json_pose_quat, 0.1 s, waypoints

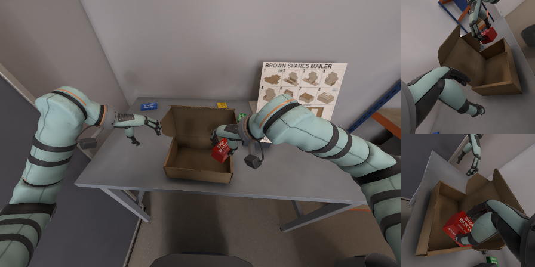R 439 -56 160, 8 0 -100, 64 77 5, 36, tips 12 14 105, 18 62 105, 3 63 105. L 476 190 162, 9 -14 -99, -54 83 -17, 60, tips 13 -3 105, 18 -76 105, 3 -76 105. Base. Head 2 35. Camera 182 3 490, 69 2 -72, 3 -100 -1
{"right": {"position": [0.439, -0.056, 0.160], "rotation": [0.039, 0.342, 0.939, 0.012], "gripper": 0.036, "thumb": [0.012, 0.014, 0.105], "index": [0.018, 0.062, 0.105], "middle": [0.003, 0.063, 0.105]}, "left": {"position": [0.476, 0.190, 0.162], "rotation": [0.026, -0.283, 0.955, -0.080], "gripper": 0.060, "thumb": [0.013, -0.003, 0.105], "index": [0.018, -0.076, 0.105], "middle": [0.003, -0.076, 0.105]}, "base": [0.000, 0.000, 0.000], "head": [0.030, 0.607]}

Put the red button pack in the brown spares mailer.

{"right": {"position": [0.469, -0.045, 0.120], "rotation": [0.029, 0.438, 0.898, -0.002], "gripper": 0.022, "thumb": [0.015, 0.036, 0.100], "index": [0.018, 0.047, 0.102], "middle": [0.003, 0.055, 0.103]}, "left": {"rotation": [0.024, -0.283, 0.956, -0.079], "thumb": [0.014, -0.004, 0.105], "index": [0.018, -0.075, 0.105], "middle": [0.003, -0.077, 0.105]}, "head": [0.016, 0.605]}
